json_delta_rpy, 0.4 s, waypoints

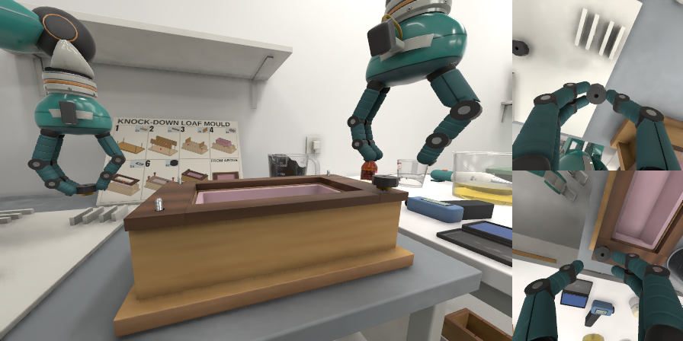R 445 -150 165, 1 -1 -100, 76 65 1, 40, tips 0 -29 146, 12 28 147, -12 28 147. L 457 346 104, 1 1 -100, 64 -77 0, 21, tips 0 20 145, 12 -18 146, -12 -19 146. Base. Head 7 9. Camera 196 11 173, 98 11 -15, 12 -99 0

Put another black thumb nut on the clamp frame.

{"right": {"position": {"x": -0.1, "y": -0.4, "z": -0.1}, "rotation": {"roll": 0.0, "pitch": 0.0, "yaw": -0.1}, "thumb": {"thumb_x": 0.0, "thumb_y": -1.2, "thumb_z": 0.2}, "index": {"index_x": 0.0, "index_y": 0.1, "index_z": 0.1}, "middle": {"middle_x": 0.0, "middle_y": 0.1, "middle_z": 0.1}}, "left": {"position": {"x": -0.3, "y": -43.2, "z": 29.5}, "rotation": {"roll": -0.2, "pitch": 0.0, "yaw": 25.2}, "grip": 0.05, "thumb": {"thumb_x": 0.0, "thumb_y": -8.2, "thumb_z": -3.0}, "index": {"index_x": 0.0, "index_y": 7.0, "index_z": -2.1}, "middle": {"middle_x": 0.0, "middle_y": 7.0, "middle_z": -2.1}}, "base": {"forward": -0.1, "left": 0.0, "turn_left": 0.0}, "head": {"pan": -0.1, "tilt": 0.0}}
